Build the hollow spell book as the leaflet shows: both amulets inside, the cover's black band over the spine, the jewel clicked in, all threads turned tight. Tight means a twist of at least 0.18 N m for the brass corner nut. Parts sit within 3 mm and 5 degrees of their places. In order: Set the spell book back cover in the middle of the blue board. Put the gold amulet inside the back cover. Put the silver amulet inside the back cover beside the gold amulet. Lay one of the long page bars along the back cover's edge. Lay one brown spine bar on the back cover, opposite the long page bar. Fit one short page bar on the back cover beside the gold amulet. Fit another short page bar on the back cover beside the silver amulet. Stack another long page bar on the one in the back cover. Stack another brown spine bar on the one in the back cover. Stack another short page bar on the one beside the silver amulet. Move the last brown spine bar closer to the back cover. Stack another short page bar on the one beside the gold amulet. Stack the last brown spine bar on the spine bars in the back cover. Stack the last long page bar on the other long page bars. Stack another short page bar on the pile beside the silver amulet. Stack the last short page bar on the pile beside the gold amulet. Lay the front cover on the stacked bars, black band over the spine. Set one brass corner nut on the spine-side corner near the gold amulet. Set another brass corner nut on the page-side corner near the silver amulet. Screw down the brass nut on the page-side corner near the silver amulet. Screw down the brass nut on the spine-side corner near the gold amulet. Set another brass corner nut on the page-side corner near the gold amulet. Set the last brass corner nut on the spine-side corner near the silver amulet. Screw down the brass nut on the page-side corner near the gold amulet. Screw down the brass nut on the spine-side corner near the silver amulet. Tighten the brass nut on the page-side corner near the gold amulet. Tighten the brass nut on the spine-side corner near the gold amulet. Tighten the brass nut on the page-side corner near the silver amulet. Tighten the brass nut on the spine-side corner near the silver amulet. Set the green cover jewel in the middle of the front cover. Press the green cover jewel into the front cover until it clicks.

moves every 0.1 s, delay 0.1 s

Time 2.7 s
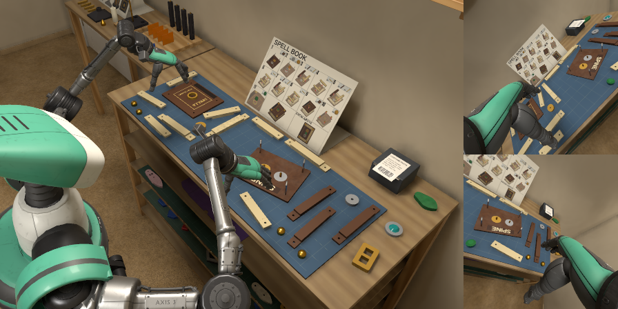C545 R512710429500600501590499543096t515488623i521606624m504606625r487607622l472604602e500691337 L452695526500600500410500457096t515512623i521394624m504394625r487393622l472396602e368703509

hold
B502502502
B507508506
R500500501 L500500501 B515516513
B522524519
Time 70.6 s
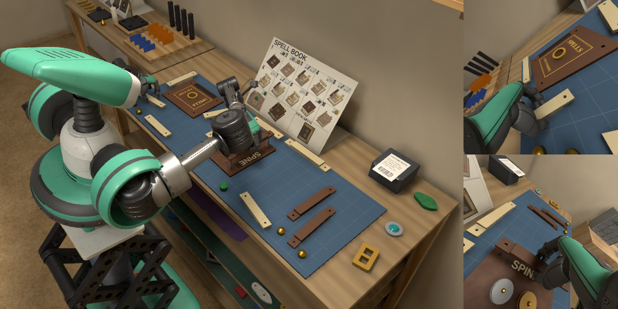C545 R520748513502600502562500422022t515528624i524565626m506565626r490542559l479541553e504680450 L418765602500600500435500424023t515473624i523435626m507434625r490459559l479459553e334728535

hold
R501500499
R501500499
R501500500
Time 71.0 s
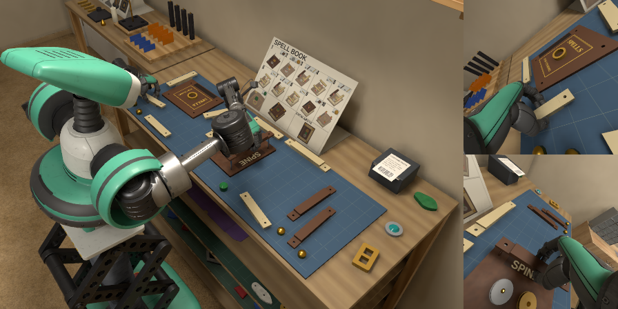C545 R520748513502600502562501422022t515528624i524564625m507565625r490542559l479541553e504680450 L418765602500600500435500424023t515473624i523435626m507434625r490459559l479459553e334728535

R501501501
R500501501
R499501501
R499501500
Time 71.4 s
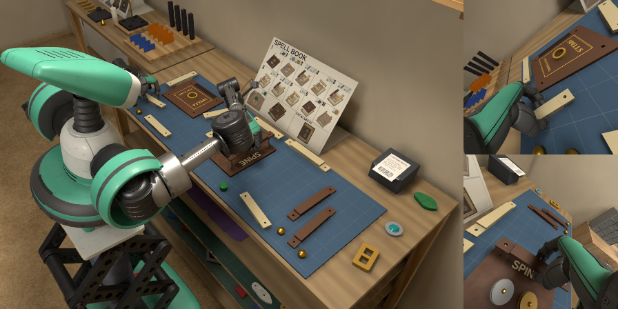C545 R521749513501600502562500422022t515528624i524564625m507565625r490542559l479541553e504681450 L418765602500600500435500424023t515473624i523435626m507434625r490459559l479459553e334728535

R499502500
hold
hold
hold
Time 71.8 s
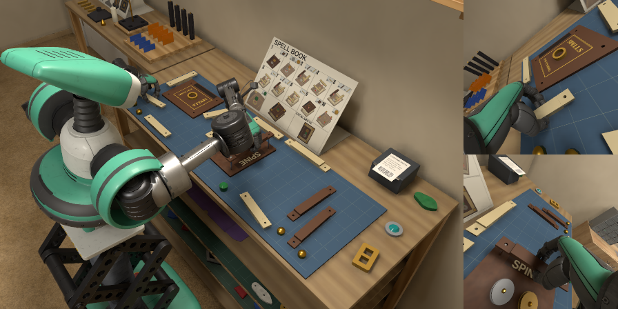C545 R520750513502600502562500422022t515528624i524564625m507565625r490542559l479541553e504681450 L418765602500600500435500424023t515473624i523435626m507434625r490459559l479459553e334728535

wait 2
R501506500499500501500t502509498i500495499m499497499
R501513500497501503500t502511497m499496499r500501499l500500499
R501519500496501505500r500501498l500501498
R501522500496501505500i499494499
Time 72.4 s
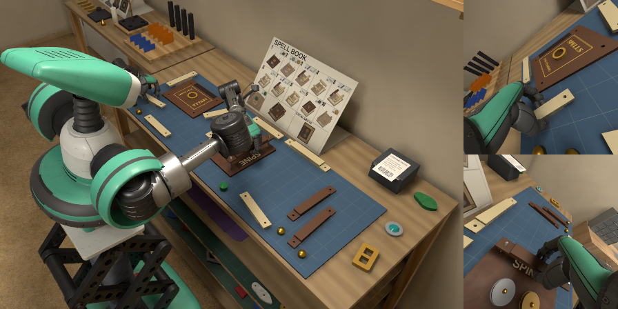C545 R521752513500600500562500421021t515529624i524564625m506564625r490542558l478541553e503683451 L418765602500600501435500424023t515473624i523435626m507434625r490459559l479459553e334728535

R501524499497501503500r500501498
R502518499t500504499m500497498e496508505
R501512499t499498501i500503500m500501499r500500501l501499501
R501512500t499490502i500509501m500507501r500497504l501498505
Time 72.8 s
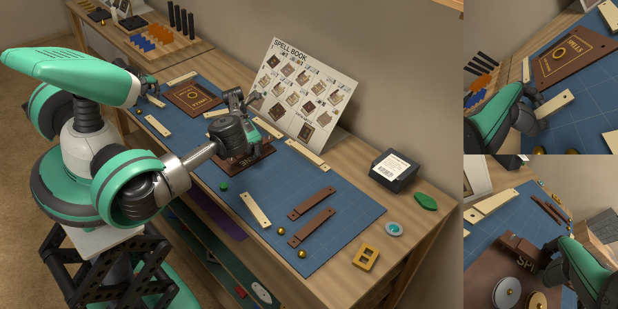C545 R521760512495600495561499421007t516537622i523558624m506560623r490543556l478542551e501688454 L418765602500600501435501424023t514473624i523435626m507434625r490459559l479459553e334728535

Rt499486502i501512501m501511502r500498509l501498507
R501511500t499488502r500499509l500499504
Rm500505501r500501508
Rr499502507l500500502
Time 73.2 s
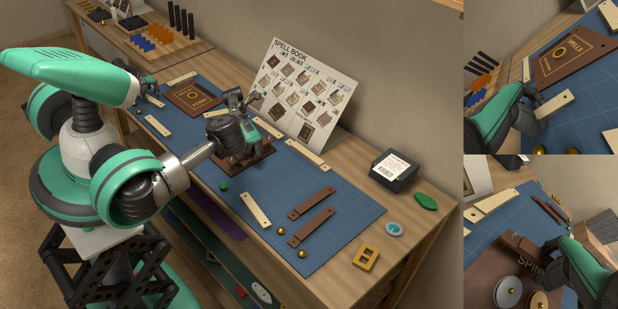C545 R521760513495600494561499421032t515524624i524570625m507570625r491539561l479540557e500689455 L418765602500600500435501424023t515473624i523435626m507434625r490459559l479459553e334728535

Rr499502507
Rr499502507
Rr499502508
Rr500502507
Rr500502507
Rr500502508
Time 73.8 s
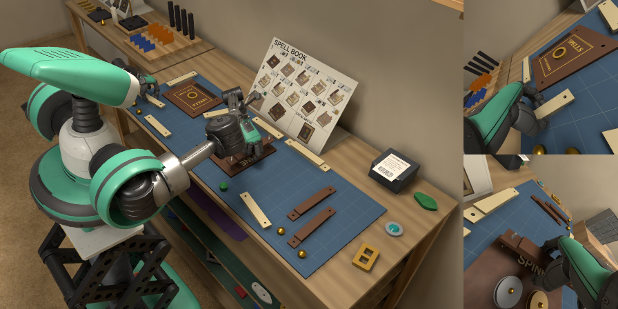C545 R521760513495600494561498420034t515522625i524571625m506571626r490539563l478540559e500689455 L418765602500600500435501424023t514473624i523435626m507434625r490459559l479459553e334728535

Rt500501500
R501509498503499499500r499503508
R501509497504499498500
R502508496505500498500r499503509
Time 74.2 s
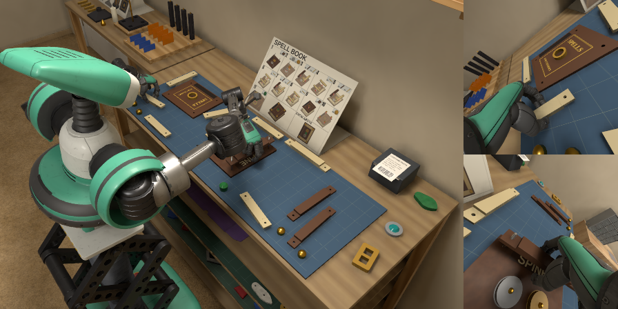C545 R521760513496600495561499421033t515523625i524571625m506571626r490539564l478540559e500689455 L418765602500600500435501424023t514473624i523435626m507434625r490459559l479459553e334728535

R502508496505500498500
R501508496505499497500
R501506497505499497500t500504500i500498500m500497500r500501502
Rt500501500i500496501m500495500r501499495
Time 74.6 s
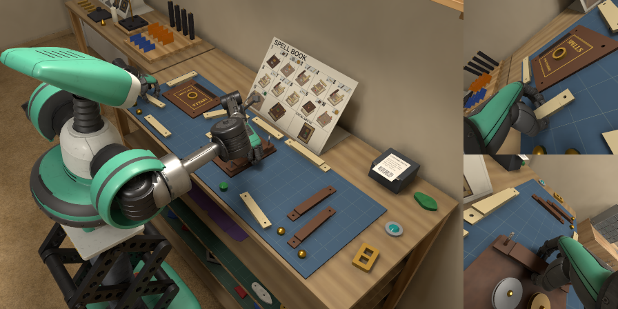C545 R521763512499600501562501421034t515522625i524571625m506571626r489542572l478540559e503688452 L418765602500600500435500424023t514473624i523435626m507434625r490459559l479459553e334728535

Rm500494500
Ri500495500m500494500r500499496
Rt501504499i499498499m500499499
Rt501509498i499497498m500498498r500500498l500500499
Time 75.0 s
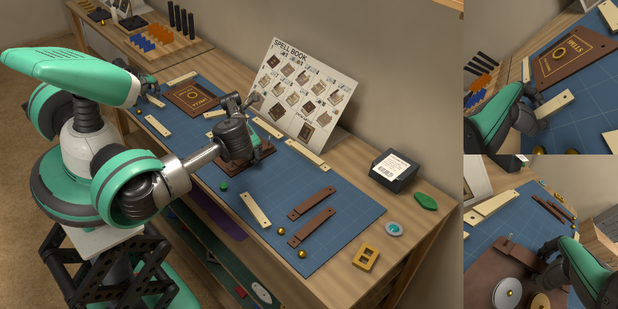C545 R521762512500600502562502421028t514523625i524566626m506565626r490540567l478540559e504687450 L418765602500600500435500424023t514473624i523435626m507434625r490459559l479459553e334728535

Rt501513497i499496499m500497498r500500497l501500497
Rt501513497m500496498r500500497
Ri500495499m500496499r500500497l501501498
Rm500495499r500500497l501500498
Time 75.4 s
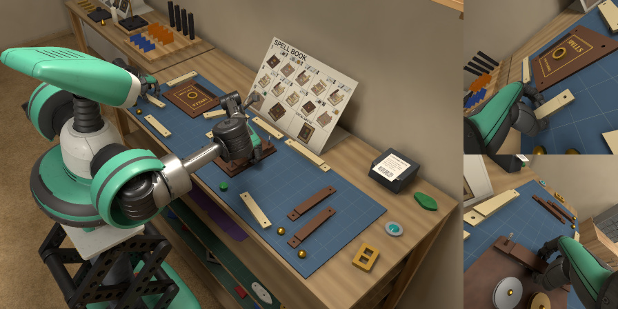C545 R521762512500600503562502421023t515527624i524565625m506565624r490540563l479540556e504687450 L418765602500600500435500424023t514473624i523435626m507434625r490459559l479459553e334728535

Rt501510498r500500497l500500498
Ri499496499r500500497l500500498
Rr500500497l500500498
R501499500
Rt501511498i500496499m500496499r500501497l500501498
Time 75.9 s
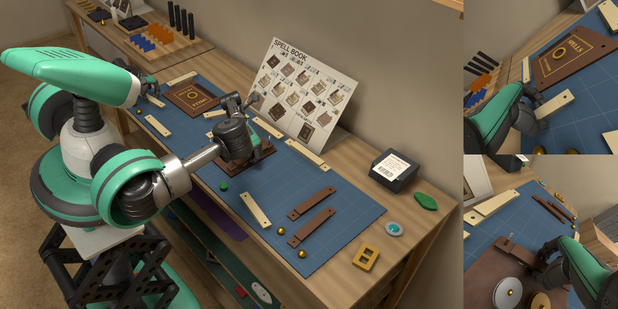C545 R521762512500600502562502421021t515527624i524563625m506564625r490540560l479540554e504687450 L418765602500600500435500424023t514473624i523435626m507434625r490459559l479459553e334728535

R502499500
R502500501
R501503501
R500506500i499495499m500495498r500501499l500501499
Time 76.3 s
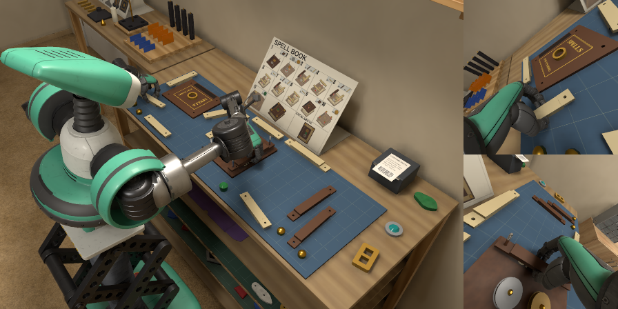C545 R522762512500600502561502421020t514529624i524563625m506564625r490541557l478541552e504687451 L418765602500600500435500424023t514473624i523435626m507434625r490459559l479459553e334728535

R499507499
R499507499
R498507499r499502499
R498509498
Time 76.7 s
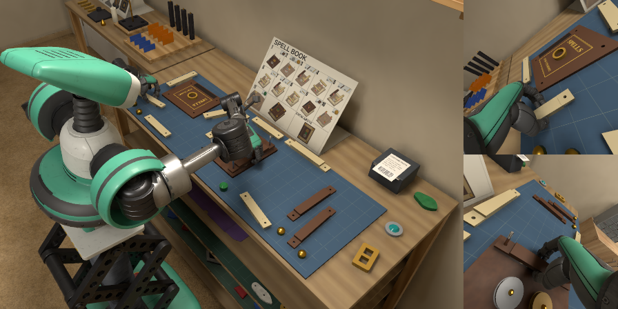C545 R522763512500600503562502421020t514528624i524563625m507563625r490542556l478542551e504688451 L418765602500600500435500424023t514473624i523435626m507434625r490459559l479459553e334728535

R498510498
Rt501509498i499497499m499497499
Rt500504499i500499500m500499500r500499500
Rt500501500i500501500m500501500
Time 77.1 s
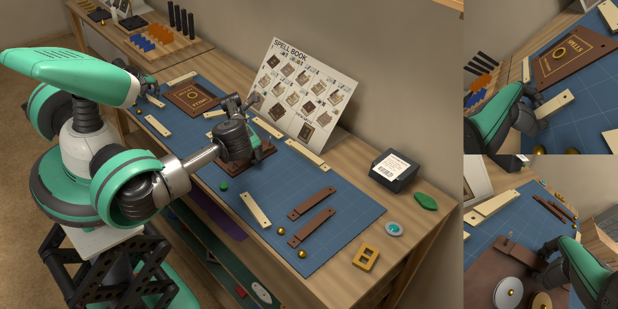C545 R522763512501600503562502421023t515526624i524563625m506564624r490543556l478542551e504688451 L418765602500600501435501424023t514473624i523435626m507434625r490459559l479459553e334728535

Rt499500500i500501500
Rt499500500i500502500m500502500
Rt500499500i500502500m500503500
Rt500496500i500504501m500505501
Ri500504501
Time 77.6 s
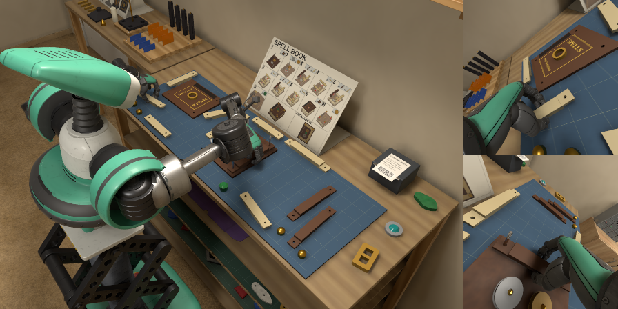C545 R522763512500600503561502421026t515525624i524566624m507567624r490542556l478542551e504688450 L418765602500600501435501424023t514473624i523435626m507434625r490459559l479459553e334728535

Rt499495500i500505501m500504501
Rm500505501
Ri500506501
Rt499495501
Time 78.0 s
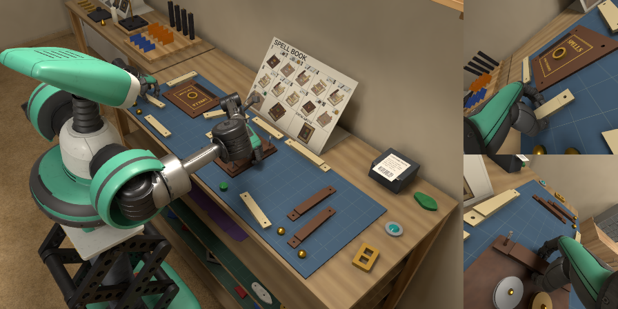C545 R522763512501600503561502421029t515524624i524567624m506568624r490542556l478542551e504688451 L418765602500600501435501424023t514473624i523435626m507434625r490459559l479459553e334728535

Rm501504502
Ri500506502m501504502
Rt499494501i500507502
Rt499494501m501505502
hold
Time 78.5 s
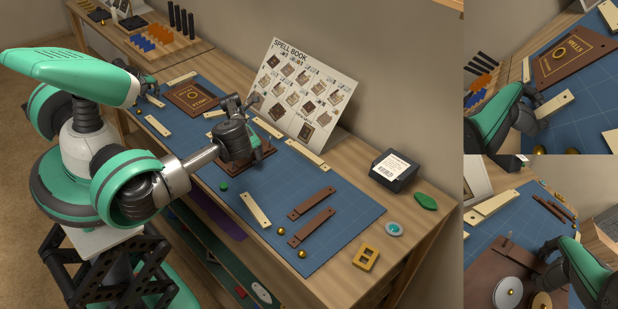C545 R522763512501600503561502421031t515522624i524568625m507569624r490542556l478542551e504688451 L418765602500600501435501424023t514473624i523435626m507434625r490459559l479459553e334728535

hold
R500508500499500502500i501506501m500505502
R500507500498500502500
R501506500498500501500t499495501
R501505499498500501500t500500501i500502501m499501501r500498510l501497509
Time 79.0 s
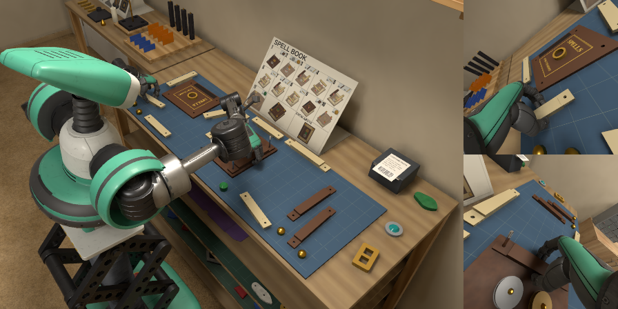C545 R522763512500600502561501421032t515522624i524569625m507569625r490542556l478542551e503689451 L418765602500600501435501424023t514473624i523435626m507434625r490459559l479459553e334728535

R501504499t501504500i499494500m499496501
Rt501506500
Rt501507500i500494500m500495500
R499505500t501507500i500494500m500494500
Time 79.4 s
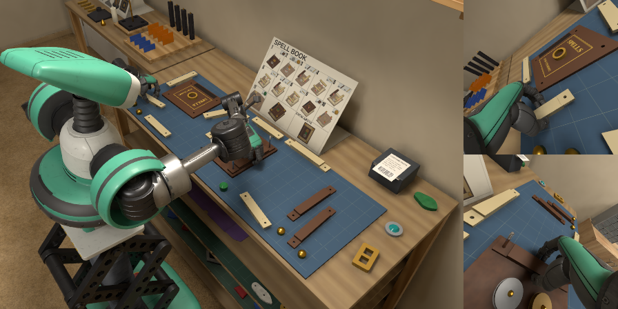C545 R522763512499600500561501421031t514523625i523568626m506568626r490540565l479539559e503689452 L418765602500600501435501424023t514473624i523435626m507434625r490459559l479459553e334728535

Rt501507500
Rt501506499i500497499m500498499
Rt501510497i499495498m500496498r500500498l500500498
Rm500497498r500500497
Rl501500497
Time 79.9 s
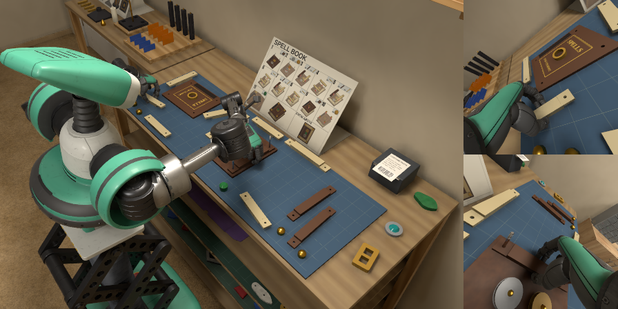C545 R522763512499600500561501421028t514524625i524567626m506566626r490540566l479539560e503689452 L418765602500600501435501424023t514473624i523435626m507434625r490459559l479459553e334728535

Rt501509498r500500497
Ri500495499l501501498
hold
R499504499r500501498l500501498
R499503499
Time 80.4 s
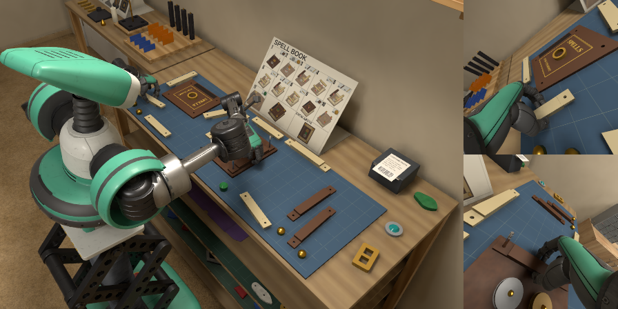C545 R522763512500600500561500421026t515526624i524567626m506565625r490540561l479540556e503689452 L418765602500600501435501424023t514473624i523435626m507434625r490459559l479459553e334728535

R498503499
R498504499
R498505499
R498506499
R499507499
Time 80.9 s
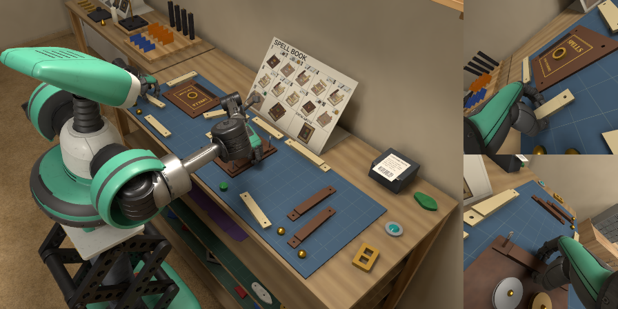C545 R522763512500600500561500421025t515526624i524567626m506565625r490541560l479540554e503689452 L418765602500600500435501424023t514473624i523435626m507434625r490459559l479459553e334728535

R500508500
hold
R500509500
R500510500
Rt501507499i499495499
Rt501504499i499497499m500501500r500500501l500500501
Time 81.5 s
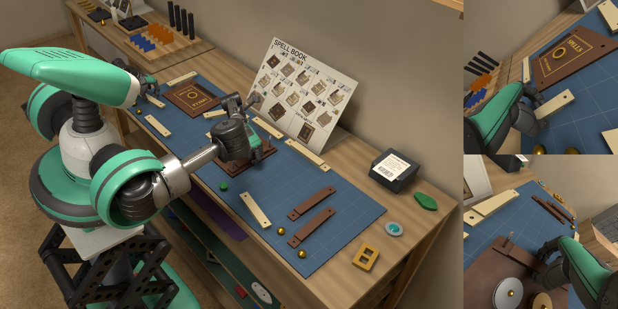C545 R522763512500600501561500421025t515526624i524567626m506564625r490541560l479540554e503689452 L418765602500600501435501424023t514473624i523435626m507434625r490459559l479459553e334728535

R500510500t501500500i500501500m500504500r500500503l500499503
Rt501497501i500503500m500506501r500500504l500499504
Rt501496501i500503500l500499504
Rt501494501i500503500m500505501r500500502l500500502
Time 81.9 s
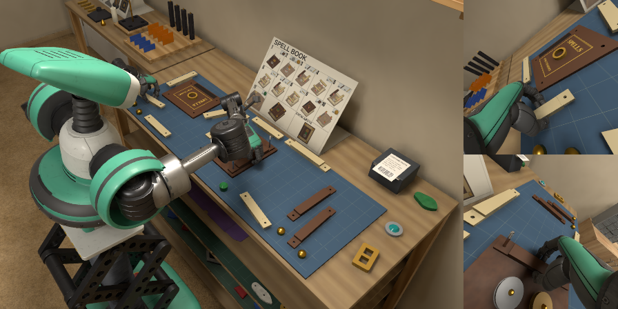C545 R522763512500600501561501421026t514527624i524569625m506567624r490541563l478539558e503689452 L418765602500600501435501424023t514473624i523435626m507434625r490459559l479459553e334728535

Rt501493501m500506501r500500502l501500501
Rt501493501
Rt502492502m500506502r500499501
Rt502492502m500506502r500499501
Rt502491502i500499500
Rt502490502m500506502
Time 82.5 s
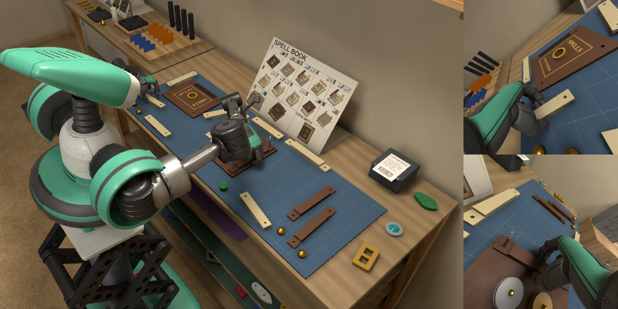C545 R522763512499600501561501421029t514526623i524571625m506570624r490540566l479539559e503689452 L418765602500600501435501424023t514473624i523435626m507434625r490459559l479459553e334728535

hold
Rt502489502m501506502
Rt502489502
Rt502488502
Rm500498500
Rt503488502m499496499
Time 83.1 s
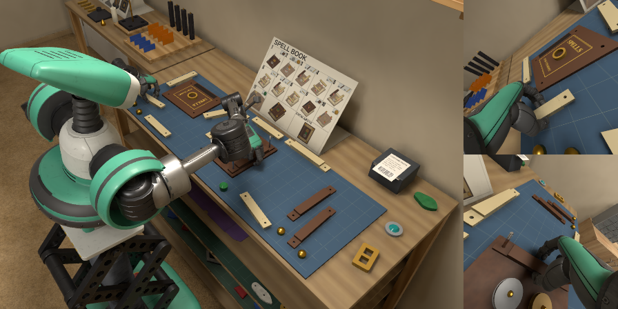C545 R522763512499600501561501421033t514525624i524570625m507575626r490540566l479539559e503689451 L418765602500600501435501424023t514473624i523435626m507434625r490459559l479459553e334728535

Rt503488502
R499509501t503487502m500498499 L501499501
R499503500499500501500 L501493501
R500495499t503487502 L501484501t500497500i500502499
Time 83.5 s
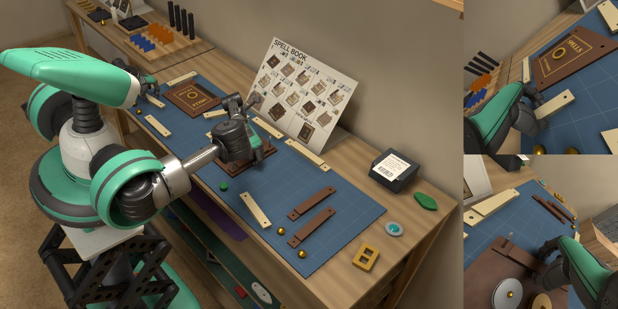C545 R522763511499600501561501421032t515524624i524570625m506572625r490540566l479539559e504689451 L418764602500600501435501424023t514473624i523435626m507434625r490459559l479459553e334728535

R500478500e501485498 L501468501l500501501
R500459500t499503499e501476496 L502455499
R500449498500496500500t498509499e503471492 L509453488
R503450497500490500500t498509499 L519459476500501500500r500500501
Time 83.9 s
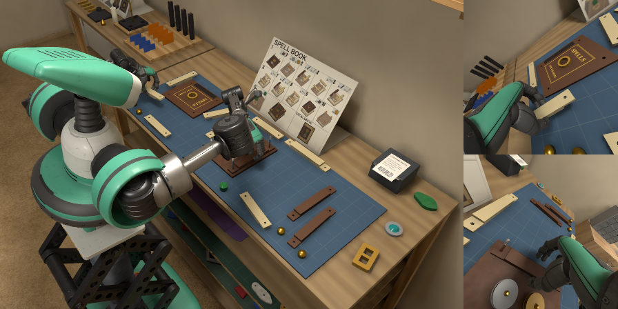C545 R522754512498600501561502421043t517513626i524570625m507571625r490540566l479539559e505683450 L419752602500600501435501424023t514473624i523435625m507434625r490459559l478460554e334725538

R507467496500481500500 L531476464499502500500
R511486496499474500500t499503499 L538491457499503500500
R512497496499470500500 L541499454499503500500
R511499496500469500500e512489473 L540501453499503500500
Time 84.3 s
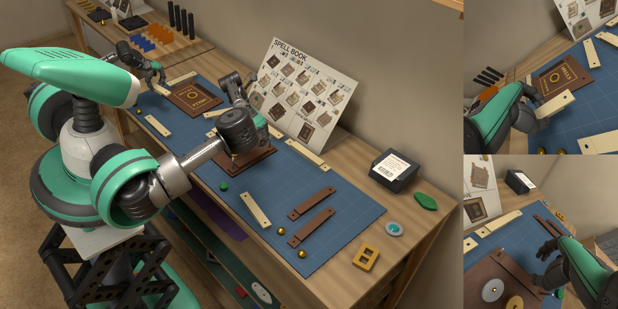C545 R525740510498600500579501439034t515522625i524570625m507571625r490540566l479539559e508674442 L430741588500600500433500426023t514473624i524435625m507434625r490459560l478460554e337718544

R510500495501469500500e512489471 L539501453e526500517
R510500495501469500500e512492470 L540500453500502499500e538522512
R511501495500469500500e511496470 L541500452500503499500
R512500495500470500500 L542499452499503499500
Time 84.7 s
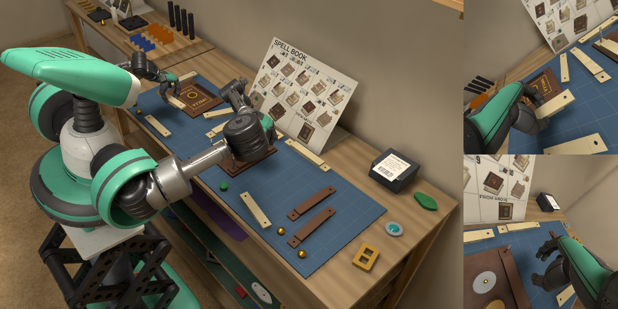C545 R529740508499600499598501481033t515523624i524570625m507571625r490540566l479539559e513670430 L447741568500600500431500428024t514473624i524435625m507434625r490459560l478460554e348718550

R511500495500470500500 L541500453499503499500
R511500495500469500500 L541500453500503500500
R510500495500470500500e507503467 L540500453500503500500
R510500495501472500500e505503470 L540500452500503500500
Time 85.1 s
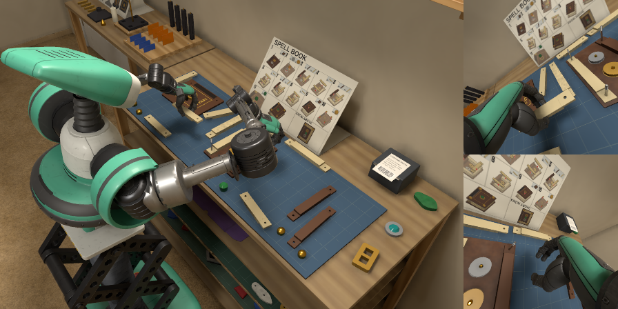C545 R535739506500600498596500527033t515523624i524570625m507571625r490540566l479539559e517670417 L464741548500600499428500431024t514473624i524435625m507434625r490459560l478460554e372730551

R508499496501476500500e503502475 L540500453499503499500
R507500496500481500500 L539500453499503499500
R505500498500487500500 L538500454
R503499499500492500500 L537500457500502499500
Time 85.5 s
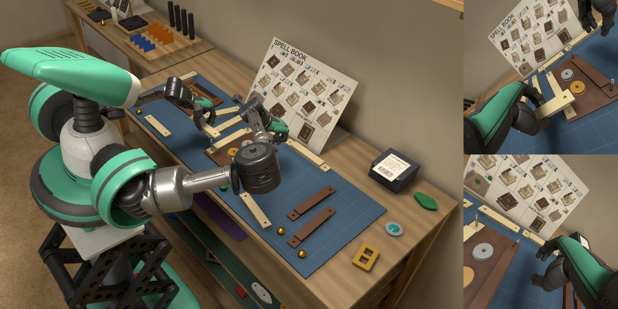C545 R538739504501600499581500559033t515523624i524570625m507571625r490540566l479539559e518671406 L481741527500600499425499434024t514473624i524435625m507434625r490459560l478460554e396735545

L530505464500502499500
L521510474500502500500
L511513486
L504512496
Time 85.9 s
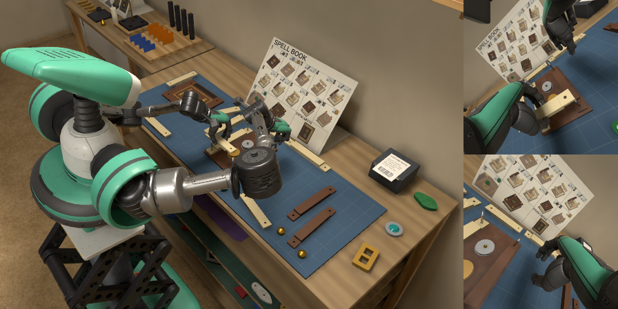C545 R539739504501600499576500565033t515523624i524570625m507571625r490540566l479539559e519672405 L493743513500600499424500435024t514473624i524435625m507434625r490459560l478460554e411735536

L500507500
R500500500
hold
hold
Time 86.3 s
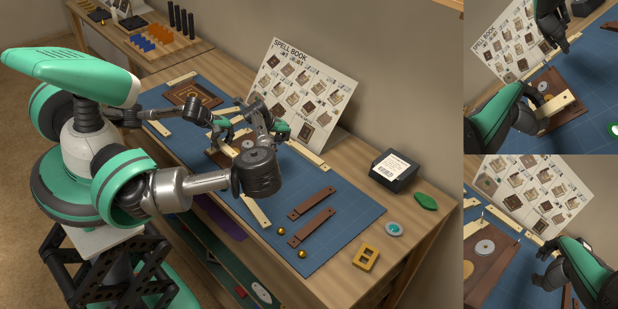C545 R539739504501600498576500565033t515523624i524570625m507571625r490540566l479539559e519672405 L495747510500600499423500436024t514473624i524435625m507434625r490459560l478460554e411736536

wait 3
L500500500
hold
L500501500501500501500
L500501499501499501500e502497502
hold
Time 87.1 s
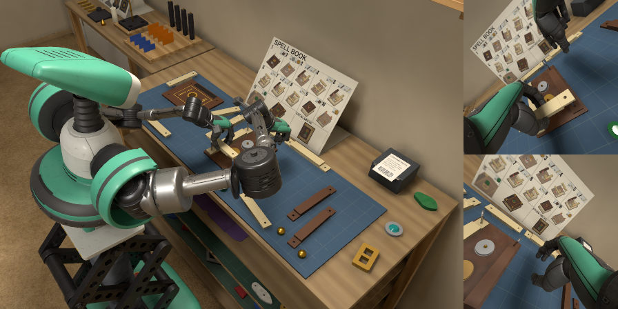C545 R539739504501600498576500565033t515523624i524570625m507571625r490540566l479539559e519672405 L495747510500600500423499436024t514473624i524435625m507434625r490459560l478460554e411736536

L499500500
L499500500501499501500
L500501500
L500502500
